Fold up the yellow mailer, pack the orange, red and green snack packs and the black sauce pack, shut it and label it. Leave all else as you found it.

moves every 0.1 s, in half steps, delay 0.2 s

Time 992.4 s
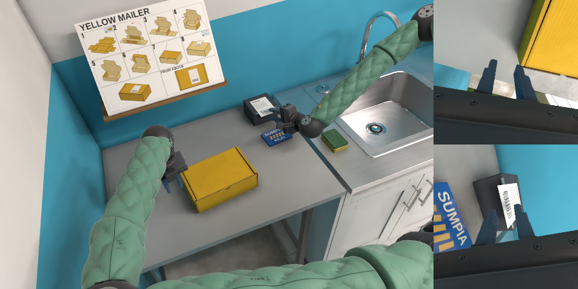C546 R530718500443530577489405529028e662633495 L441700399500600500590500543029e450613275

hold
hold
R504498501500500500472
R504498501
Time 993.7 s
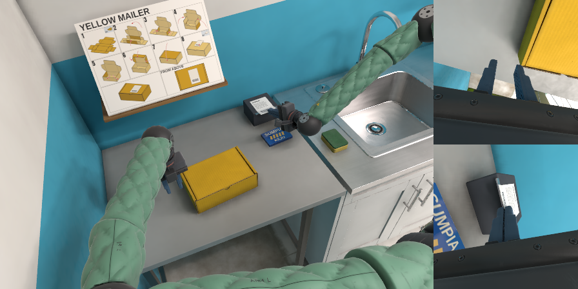C546 R529717503443529577489405528000e662633495 L441700398500600500590500543029e450613275

R512422473e503458495
R509414457e500454494
R487426429e467464490
R460448399500498500500e427480484
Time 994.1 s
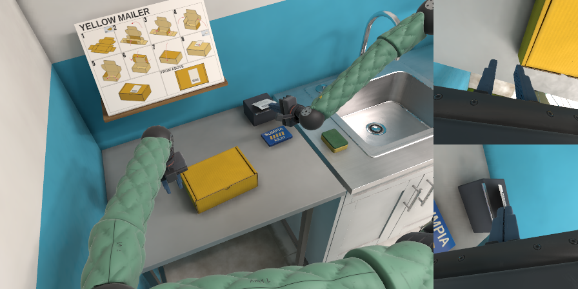C546 R530706500443530577489405529000e665626495 L440700398500600500590500543029e450613275

R438474384e396498480
R429492382500496500500e384510474
R427498383e383520472
R428498381500496500500e378520463 L508494506
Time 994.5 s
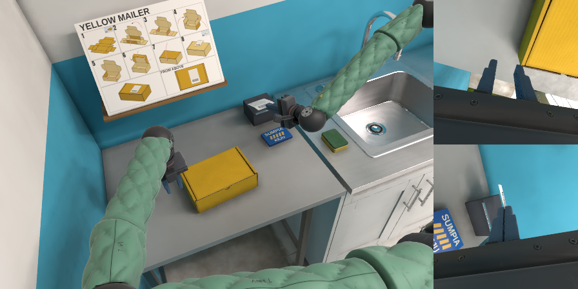C546 R525695484443530576489405529000e654619492 L441700398500600500590500543029e450614275

R431496382501496502500e381522460 L520496529e502462556
R431498382501496502500e383526453 L533498554e502448588
R428498381500496500500e381528447 L544498580e508434618
R428500385500496500500e385526439 L549502589e512440629
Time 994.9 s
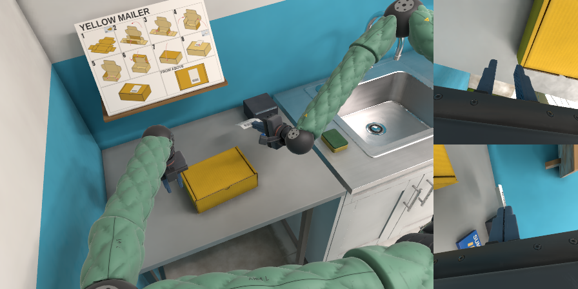C546 R510695460441530575488405529000e631622485 L441700399500600500590500543029e450611278

R421504385e382530432 L551502595500502500500
R421512391500496500500e390534429 L549500589
R437522424 L539502567
R452524457 L529498549
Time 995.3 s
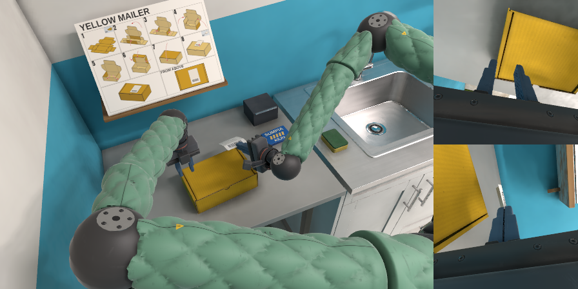C546 R492696433439530573487405528000e608626473 L450701418500600499591500542029e452598300

R475514483 L519496525
L511496509
R504496501
hold
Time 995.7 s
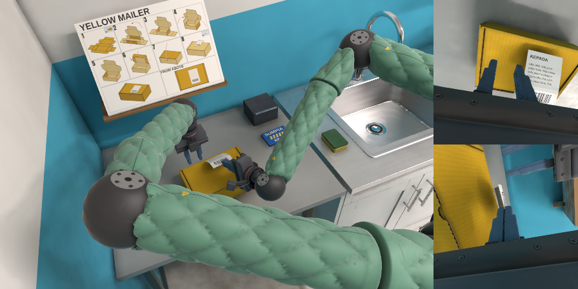C546 R481701422438530573487405528000e596631464 L456702429500600499591500542029e454596312

hold
hold
L499498498
L499498498
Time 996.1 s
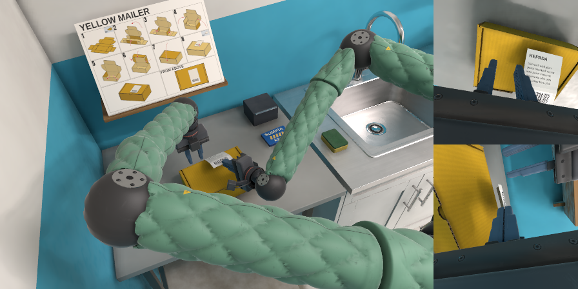C546 R481701423438530572487405528000e596631464 L456702429500600500591500542029e454596312

hold
hold
R508510497
R513524496 L509496501
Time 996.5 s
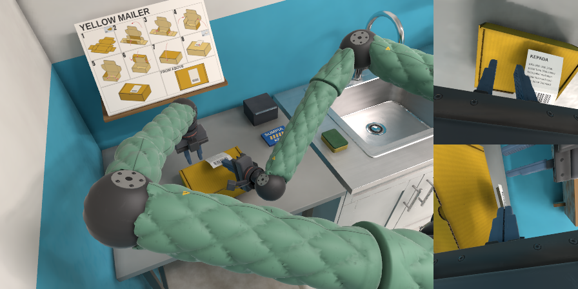C546 R481701423438530572487405528000e596631465 L455702429500600500591500542029e454596312

R513530494 L536504513
R510528492e489524493 L566514526
R508528491e486524490 L587532534
R509528489e486524490 L589546533
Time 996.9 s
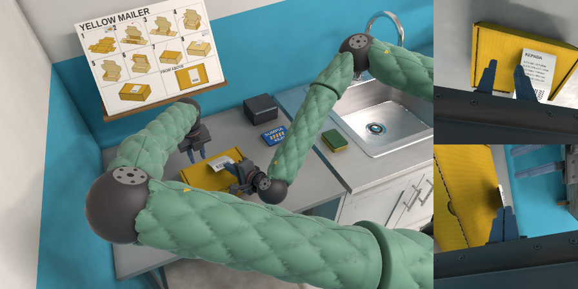C546 R482706422438530572487405528000e596634465 L460703431500600500591500542029e454596314

R507528489 L567554524
R506524492 L536548513
R504516492 L513542502
R503504495 L504534499
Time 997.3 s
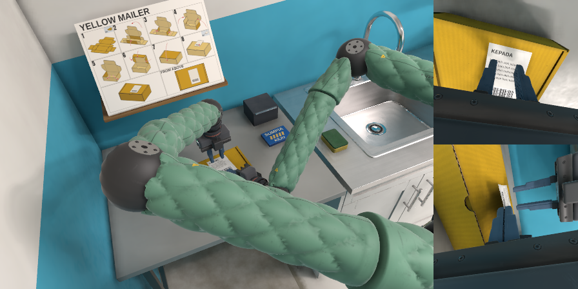C546 R483712420438530572487405528000e594638463 L474713437500600499591500542029e456595327

L501518497
hold
L504508499
hold
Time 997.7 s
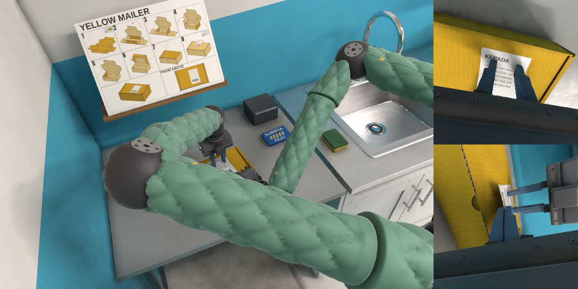C546 R483713419438530572487405528000e593639463 L475718437500600500591500542030e456597330

R504496499500500500514
R504492499
R504490499
R504490499
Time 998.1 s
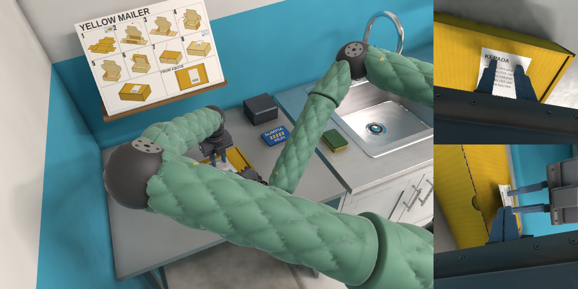C546 R483713419438530572487405528000e593640463 L475718437500600500591500542030e456598330

R506494498
R517496482
R534494463e494506496
R558488447e494502496 Le497520511
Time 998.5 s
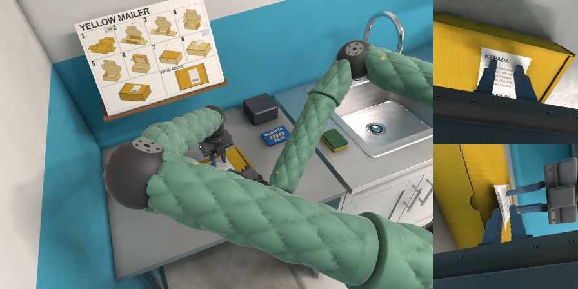C546 R484712419438530572487405528014e594639463 L475718437500600500591500542030e456598330

R576480445e503498503 L502504499
R585474463e518494515 L499490496
R585464490498502501507e532484525 L499474490
R592462511492502496500e557480544 L509470470
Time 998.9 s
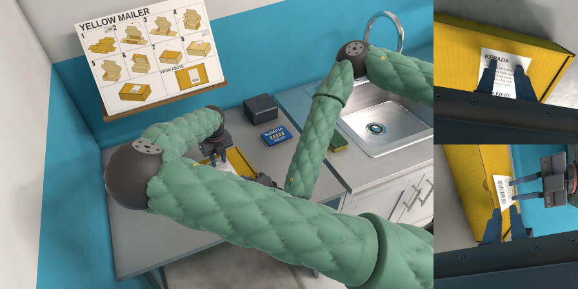C546 R496710409438530572487405528014e593639463 L475718437500600500591500542030e456598330

R596454523485500492520e581474559 L524480452
R598454535475500487500e609478573 L521512457
R592456543468500485506e627484578 L514530478
R571468542470502487500e608492559 L508512491
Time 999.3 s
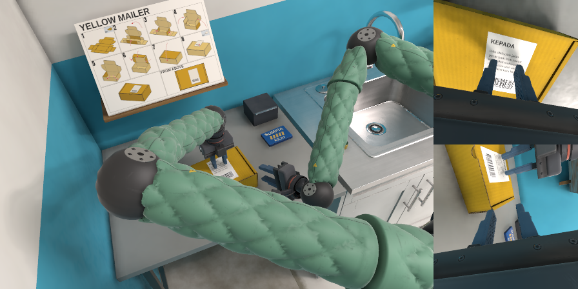C546 R515702412439538570483408535034e604634471 L477715431500600500591500542029e456596324

R551476533478502491500e584492542 L507476489
R526486515488500496500 L514472466
L524484446
L520514453
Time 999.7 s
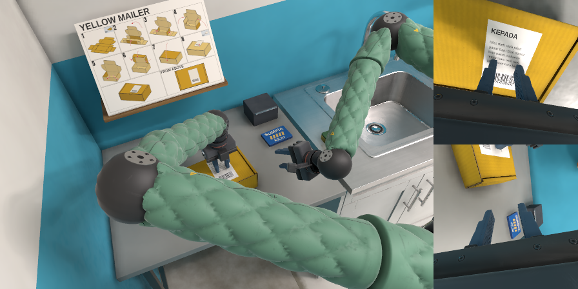C546 R527697419443555561476418552040e625630483 L478715428500600500591500542029e455596321

L513534475
L507530496
L505512503
hold
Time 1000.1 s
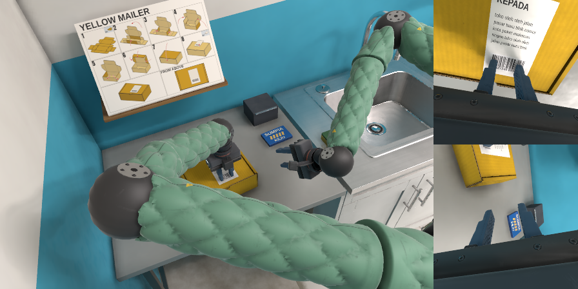C546 R528696419443555561476418552040e627630484 L481719421500600500591500542029e454596316

hold
L502472499
L497434497500500500508e502490480
R504496499 L477406482e500486449
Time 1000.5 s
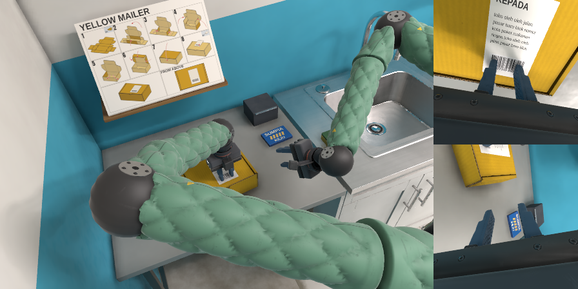C546 R528696419443555561476418552040e628630484 L481719421500600500591500542029e454596317

L454404463500500500517e495494430
L432416447
L419432441500500500509
L414444438
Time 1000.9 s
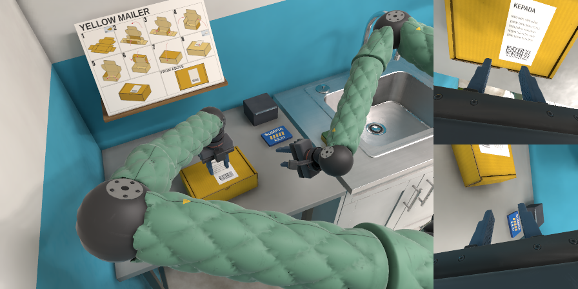C546 R528696420443555561476418552040e628630484 L476704418500600500591500542047e454593305

L415448442498500501505
L432456453
L451466466e497518467
L477482482
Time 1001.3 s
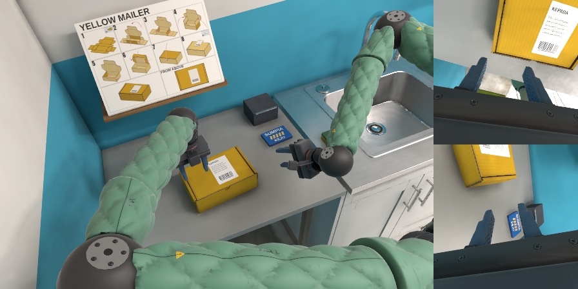C546 R528696419443555561476418552040e628630485 L457691404501600500591499542061e454596285

L494492494
L502496499
hold
hold
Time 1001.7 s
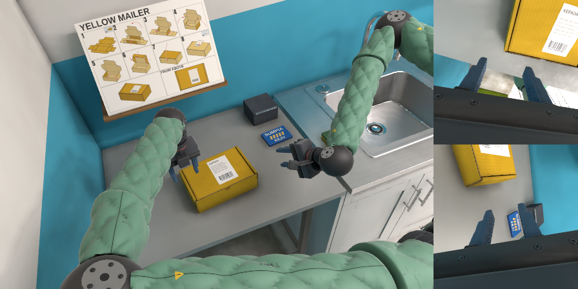C546 R528696419443555561476418552040e628630485 L452688401500600500591500542061e454598279

hold
L506496498
hold
hold
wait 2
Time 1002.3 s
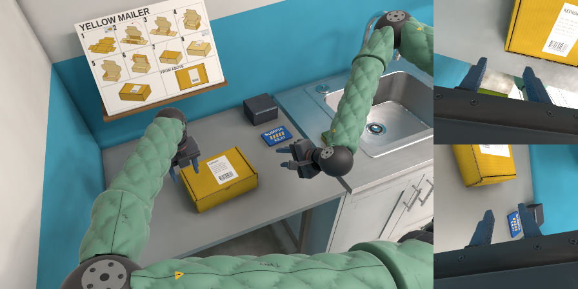C546 R528696419443555561476418552040e628630485 L452688401500600500591500542061e454598278

hold
hold
hold
hold
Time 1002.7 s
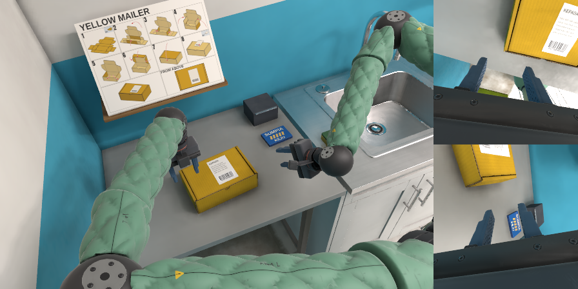C546 R528696419443555561476418552040e628630485 L452688401500600500591500542061e454598278

hold
hold
hold
hold
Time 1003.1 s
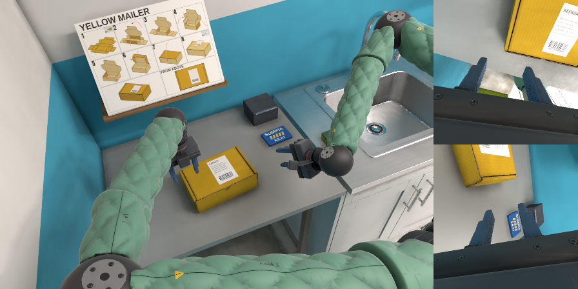C546 R528696419443555561476418552040e628630485 L452688401500600500591500542061e454598278

done
